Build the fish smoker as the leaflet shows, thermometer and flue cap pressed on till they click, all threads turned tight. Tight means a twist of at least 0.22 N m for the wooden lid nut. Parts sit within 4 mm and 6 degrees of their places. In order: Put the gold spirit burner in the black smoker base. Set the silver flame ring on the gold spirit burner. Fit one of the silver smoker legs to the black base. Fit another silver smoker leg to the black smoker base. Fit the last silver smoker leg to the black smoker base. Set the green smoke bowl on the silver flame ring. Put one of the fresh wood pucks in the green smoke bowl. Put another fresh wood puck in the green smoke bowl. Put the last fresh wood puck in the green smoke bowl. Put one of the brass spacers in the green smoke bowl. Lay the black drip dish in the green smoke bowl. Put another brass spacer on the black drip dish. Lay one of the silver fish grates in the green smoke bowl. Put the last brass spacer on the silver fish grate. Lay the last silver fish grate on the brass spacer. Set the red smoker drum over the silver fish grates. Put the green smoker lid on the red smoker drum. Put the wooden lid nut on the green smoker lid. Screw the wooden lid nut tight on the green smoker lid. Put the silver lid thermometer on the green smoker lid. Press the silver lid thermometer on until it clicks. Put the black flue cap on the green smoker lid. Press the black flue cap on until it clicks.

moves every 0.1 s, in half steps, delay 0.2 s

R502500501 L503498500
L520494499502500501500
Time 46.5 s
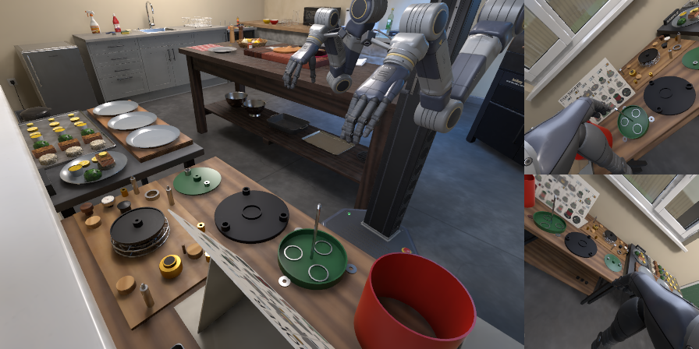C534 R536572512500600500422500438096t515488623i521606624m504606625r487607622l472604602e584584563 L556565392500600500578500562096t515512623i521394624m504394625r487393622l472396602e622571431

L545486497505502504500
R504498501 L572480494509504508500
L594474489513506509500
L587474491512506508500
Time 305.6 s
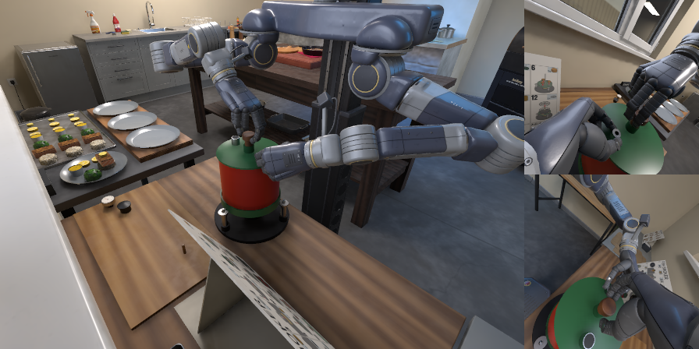C534 R490575405500600500579500438039t515520624i524573625m506574625r490540564l478540558e422544479 L499585394460550577589500546006t516470624i516444625m507455563r490457556l478458551e621565371

R500500503500398500500l501499501e531492424
R500500503499400501500t500501500m500499500
R501500501499400501500t500505500i500496500m500495500e545480418
R501500501499398501500t500505500m500495500e546444425 Le500502497
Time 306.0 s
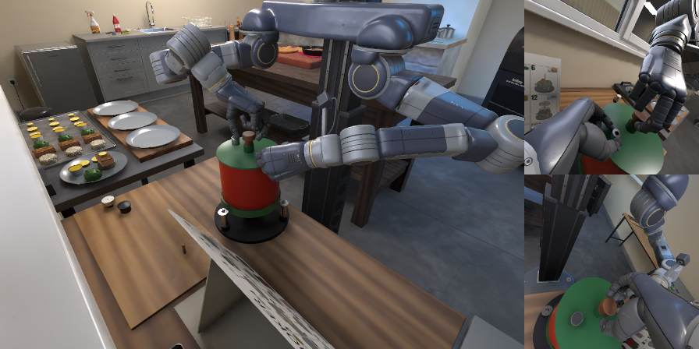C534 R490575405500600500599500512039t515520624i524573625m506574625r490540566l479539559e428548464 L499585394460550577589500546005t516470624i516443625m507455563r490457556l478458551e621564371

R499498501499426501500t500505500i500496500m500495500e534434452
R500498503500468500500t500504500i500496500m500495500
R499500504t500504500i500501500m500499500
Rt500504499i500499500m500498499
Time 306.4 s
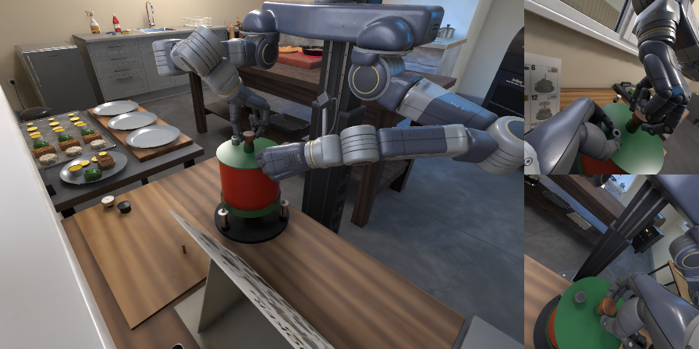C534 R490575405500600499574500567029t515525624i524570625m506569626r490540566l479539560e436538449 L499585394460550577589500546005t516470624i516443625m507455563r490457556l478458551e621565371

R497500503t501509498i499497499m500496498r500500498l500500498
R497500503500510500500t501513496i499493498m500493497r500500497
R496500504501524501500i499494499l501500497
R496500504500548503500t502513497i499493499m500491497r500500497e473500537
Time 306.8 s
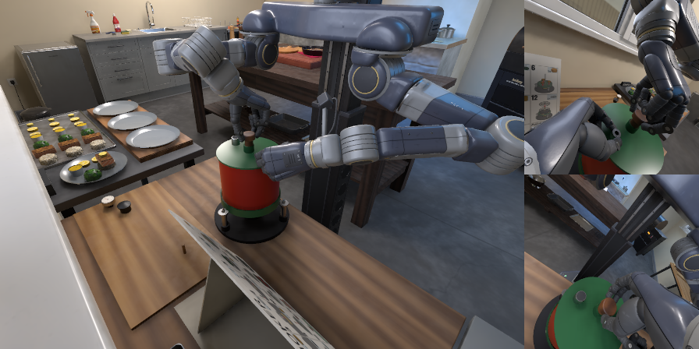C534 R490575405500600500574500568027t515527624i524569625m506568625r490540565l479539559e437538449 L499585394460550577589500546005t516470624i516443625m507455563r490457556l478458551e621565371

R497500503499574501500r500500497l501501497
R496500504499592499500r500500497e452496582
R496500504499596499500r500500497l500500498
R497500503500596500500r500500497l500500498e465482586
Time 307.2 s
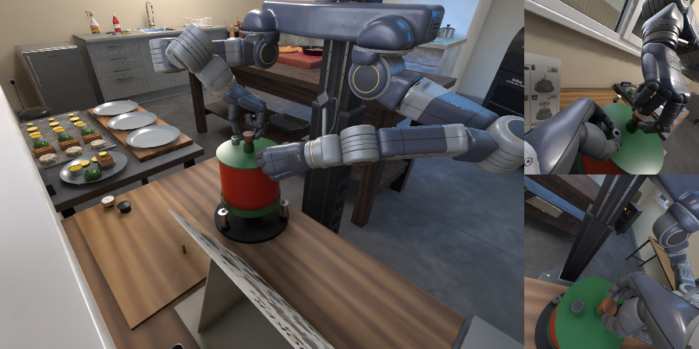C534 R490575405499600500595501530026t514527624i524569625m506568625r491540561l479539555e431538457 L499585394460550577589500546005t516470624i516443626m507455563r490457556l478458551e621564371

R499500501500598500500
R499500501497598500500e484450581
R497500503497598500500r499501499l500501499
R497500503499592499500e507434548
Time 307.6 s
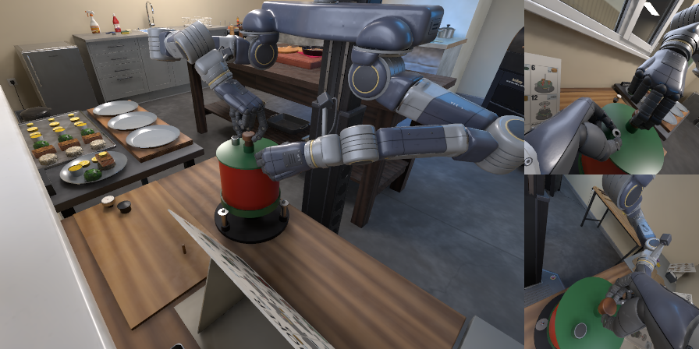C534 R490575405499600501591501458025t515527624i524569625m507568625r491540558l479540553e424534475 L499585394460550577589500546005t516470624i516443626m507455563r490457556l478458551e621565371

R499500501499582499500e506464522
R499500501499578501500r500501499l500501499e504484498
R499500501499580501500t501511497i499494499m499493498e505492477
R499500501499580499500t501510498i499495499m499494499r500501499e507510455
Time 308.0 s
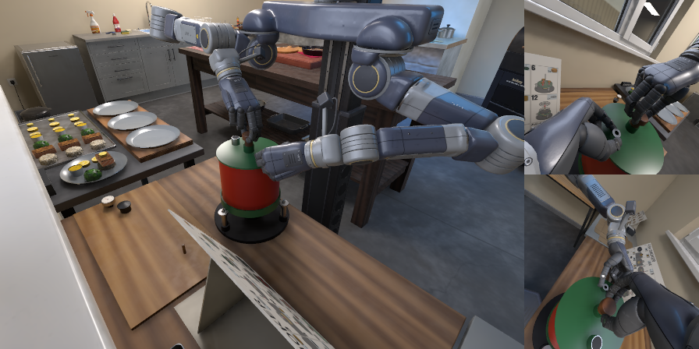C534 R490575406499600500545501411025t515527624i524569625m507567625r490540557l479541552e424522486 L499585394460550577589500546005t516469624i516443626m507455563r490457556l478458551e621565371

R499500501499586499500t501511497i499494499m500494498r500502499e515510429
R500500500500592500500t502513496i499493498m500493497
R501500499500594500500m500495498e548482394
R503500500499596501500t505513497i499494498m500496499
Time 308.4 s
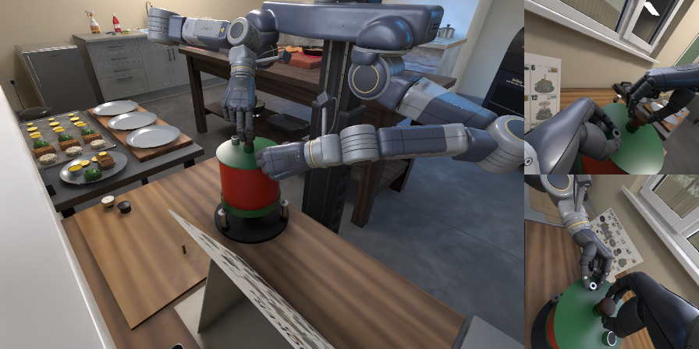C534 R489576406500600500483500401025t513527624i524568625m506565625r490542556l478542551e426523476 L499585394460550577589500546005t516470624i516443625m507455563r490457556l478458551e621565371

R503498500499566501500t504506499i500498500m500500501
R504498498500522500500t503499501i500502501m500502501
R503500500501470499500t503497501i500503501m500504501
R501502501501426499500t503496500i500504500m500505500
